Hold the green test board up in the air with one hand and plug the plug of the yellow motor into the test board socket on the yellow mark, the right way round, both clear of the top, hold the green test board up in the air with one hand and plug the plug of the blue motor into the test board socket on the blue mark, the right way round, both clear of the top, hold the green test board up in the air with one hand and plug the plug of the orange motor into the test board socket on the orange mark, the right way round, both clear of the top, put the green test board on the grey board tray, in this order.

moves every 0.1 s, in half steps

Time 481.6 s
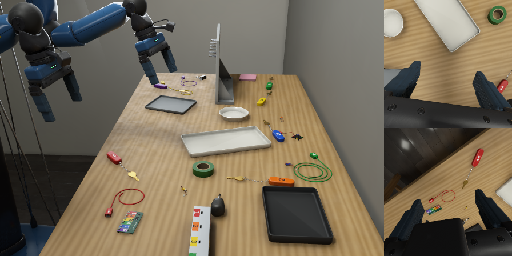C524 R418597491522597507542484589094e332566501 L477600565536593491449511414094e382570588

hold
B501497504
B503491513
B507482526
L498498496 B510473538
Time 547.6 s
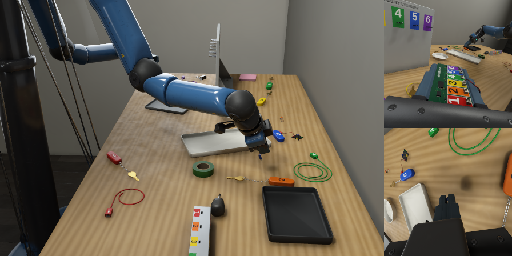C524 R551639514538578549506551414003e465588535 L457617677570500429429500430037e367598658

R499518474510500499500
R499520476510500501500
R500520480510500501500
R500522484510498499500
R500522486508498499500
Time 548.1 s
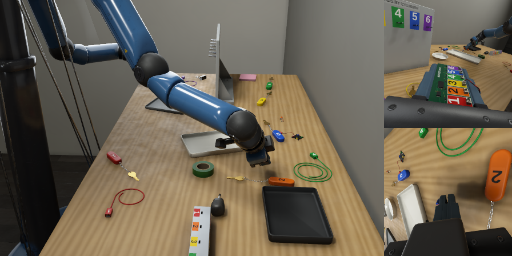C524 R551646509538573557507560420003e471582527 L457617677570500429429500430037e367598658

R499518488506500501500
R499514492504500500500
R500510496504500500500
R500506496502500500510
R500502498500500500506
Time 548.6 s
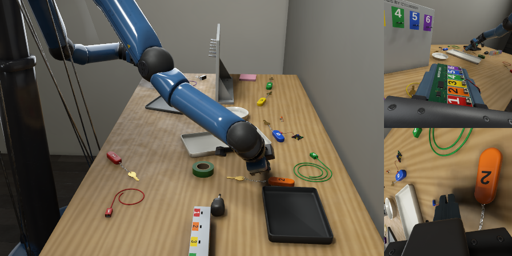C524 R551649507538571560507562422003e474577522 L457617677570500429429500430037e367598658

R500500500
hold
hold
hold
hold
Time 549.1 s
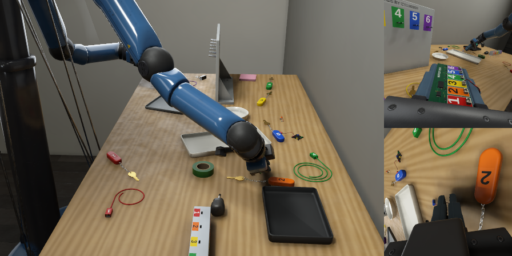C524 R551649507538571560507562422007e474577522 L457617677570500429429500430037e367598658

hold
hold
hold
hold
R500500500496500500500
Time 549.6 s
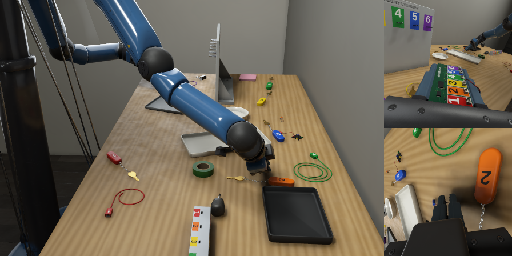C524 R551649507537572559507561421007e474577522 L457617677570500429429500430037e367598658

R500500500488500501500
R500500502482500500500
R498500502480500500500
R498498502478500500500
R500498502476500501500
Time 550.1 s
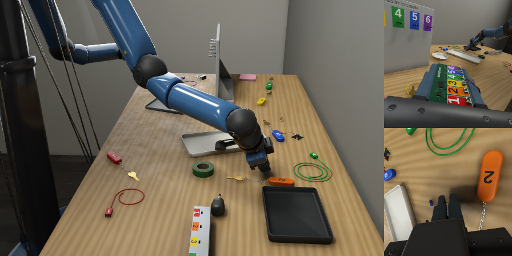C524 R551649507537581545507546412007e469584529 L457617677570500429429500430037e367598658

R500502502478500500500
R500502502480500500500
R500500502482500500500
R500500500486500500500
R500500500492500499500
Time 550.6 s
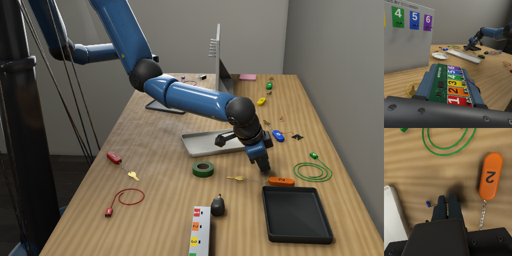C524 R551649508538587531507531405007e465589537 L457617677570500429429500430037e367598658

hold
hold
R500500500500500500492
hold
hold
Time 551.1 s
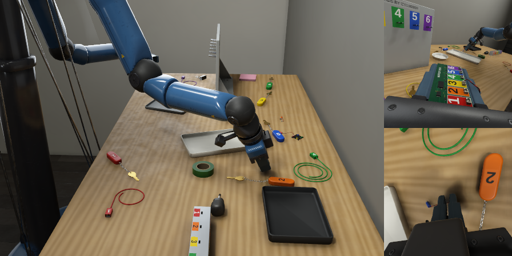C524 R551649508538587531507530405004e465589537 L457617677570500429429500430037e367598658

hold
hold
hold
R498500500494504501509
R498500498488508501500
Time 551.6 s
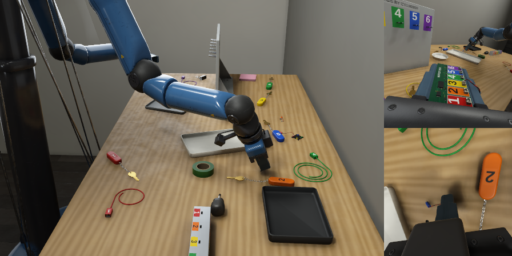C524 R551649508538588527505527404000e464590538 L457617677570500429429500430037e367598658

R500500498478512500500
R500498498470518499500
R498498500468518500500
R500496498472516499500
R500498498482512500500
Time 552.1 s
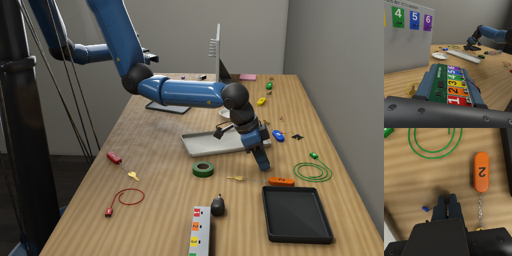C524 R551649507540591498490502401008e458595547 L457617677570500429429500430037e367598658

R500500498492506501500
R500502498
R500506500
R500508500
R500508500
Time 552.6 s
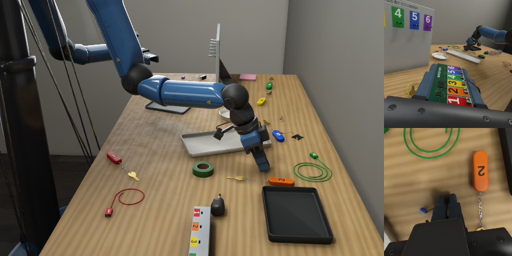C524 R551650507540592496489500401008e457595548 L457617677570500429429500430037e367598658

R500506500
R500504500
hold
hold
hold
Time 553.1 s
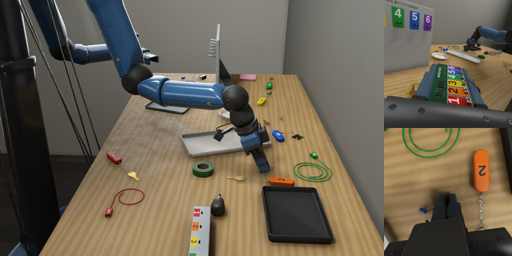C524 R551651507540592496489500401008e457595548 L457617677570500429429500430037e367598658

hold
hold
hold
hold
hold
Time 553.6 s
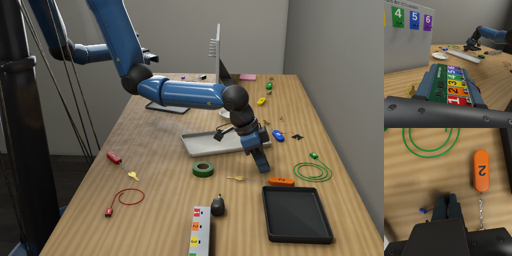C524 R551651507540592496489500401008e457595548 L457617677570500429429500430037e367598658

R500496500
R500494500
hold
R502498500
R502500500
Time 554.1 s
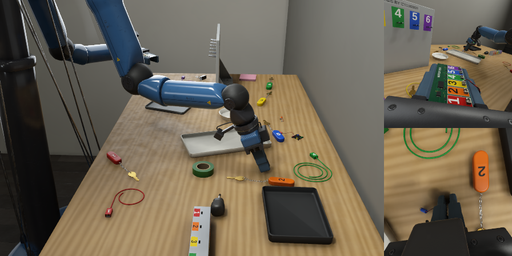C524 R551650507540592496489500401008e457595548 L457617677570500429429500430037e367598658

R500502500
R500502500
hold
R500500500
hold
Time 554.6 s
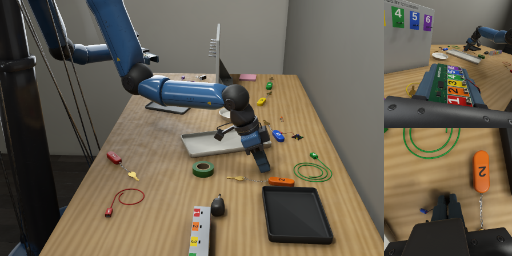C524 R551651507540592496489500401008e458595548 L457617677570500429429500430037e367598658

hold
hold
R500500500498500500492
hold
hold
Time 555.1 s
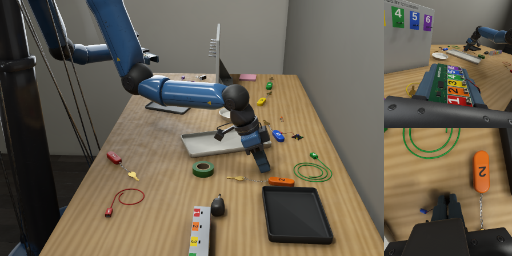C524 R551651507540592495489499401008e457595548 L457617677570500429429500430037e367598658

hold
hold
hold
hold
hold
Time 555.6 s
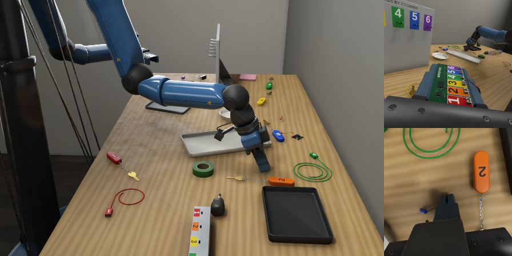C524 R551651507540592495489499401002e457595548 L457617677570500429429500430037e367598658

hold
hold
hold
R498500500500500498510
R498500500500500498507
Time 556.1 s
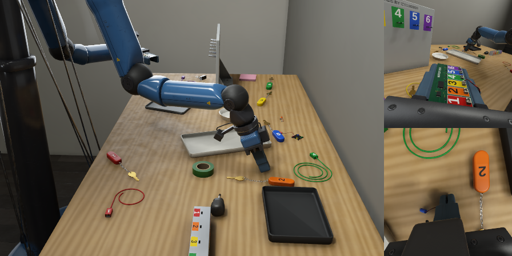C524 R551651507541591495489499401002e457595548 L457617677570500429429500430037e367598658

hold
hold
R500498500
R500496500
hold
